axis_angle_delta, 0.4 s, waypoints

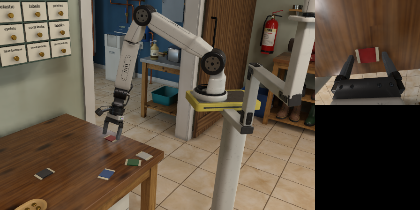R 495 -128 803, 24 23 -95, 71 -71 1, 68. Camera 529 1030 1401, -19 -91 -37, -98 18 5

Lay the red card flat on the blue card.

position: 0.2 0.2 -1.0; rotation: 0.23 0.67 0.70 0.6
